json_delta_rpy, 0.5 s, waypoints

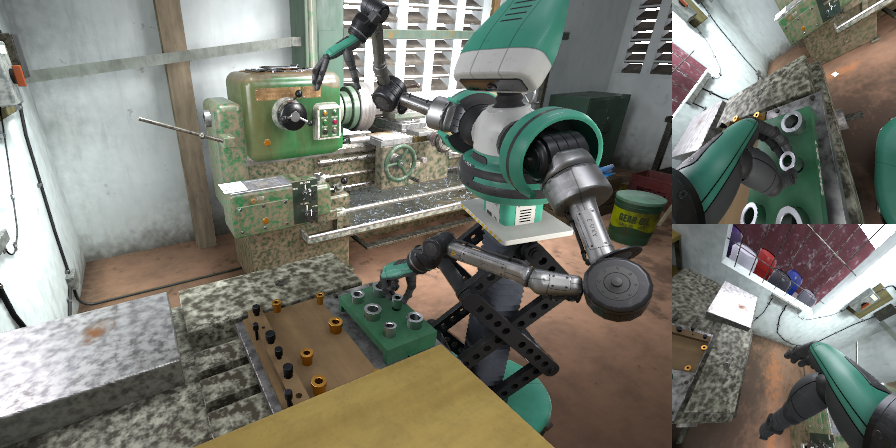R 455 -202 586, 0 0 -100, 100 0 0, 96, tips 15 -12 123, 21 106 124, 4 106 125, -13 107 122, -28 104 102. L 334 135 85, 0 -1 -100, -71 71 0, 22, tips 15 -27 124, 24 -65 125, 6 -64 125, -10 -42 56, -22 -41 51. Base. Camera 581 959 683, -9 -90 -42, -99 10 -1

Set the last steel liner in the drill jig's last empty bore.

{"right": {"position": {"x": 0.1, "y": 0.0, "z": -0.1}}, "left": {"position": {"x": 2.1, "y": -0.4, "z": -7.4}, "grip": 0.08, "thumb": {"thumb_x": 0.0, "thumb_y": -16.0, "thumb_z": -4.0}, "index": {"index_x": -1.1, "index_y": 7.2, "index_z": -2.2}, "middle": {"middle_x": -0.4, "middle_y": 7.1, "middle_z": -2.6}, "ring": {"ring_x": -1.0, "ring_y": -1.0, "ring_z": 0.0}, "little": {"little_x": 0.0, "little_y": -1.0, "little_z": 0.0}}}
